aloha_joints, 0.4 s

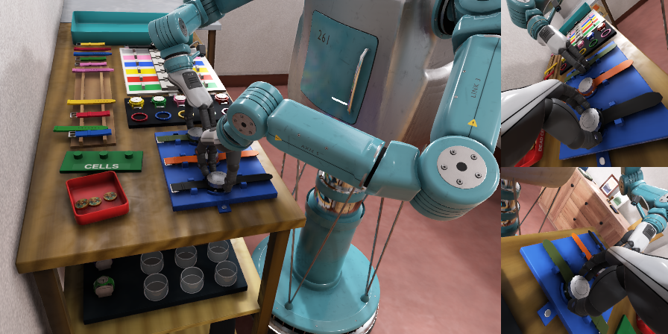R joints 52 44 -60 108 84 -68 -47, 399 -120 836, 0 0 -100, -12 99 0, 46, tips 14 16 124, 24 77 125, 6 78 125. L joints 56 34 -64 104 72 -63 -27, 435 57 837, 0 1 -100, -12 99 1, 47, tips 16 -16 124, 24 -78 125, 6 -78 125. Torso joints 286. Base. Camera 735 593 1297, -47 -67 -57, -86 51 11
[0.978, 0.597, -1.123, 1.808, 1.261, -1.099, -0.466, 0.49, 0.016, -0.016, 0.124, 0.024, -0.078, 0.125, 0.006, -0.078, 0.125, 0.901, 0.769, -1.040, 1.889, 1.471, -1.187, -0.817, 0.48, 0.014, 0.016, 0.124, 0.024, 0.077, 0.125, 0.006, 0.078, 0.125, 0.286, 0.000, 0.000, 0.000]

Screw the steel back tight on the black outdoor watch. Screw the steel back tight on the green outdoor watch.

[0.905, 0.623, -1.105, 1.953, 0.933, -1.084, 0.033, 0.42, 0.015, -0.019, 0.125, 0.024, -0.076, 0.125, 0.007, -0.076, 0.125, 0.981, 0.675, -1.075, 1.740, 1.618, -1.377, -1.178, 0.26, 0.015, 0.021, 0.124, 0.024, 0.071, 0.125, 0.006, 0.072, 0.125, 0.286, 0.000, 0.000, 0.000]
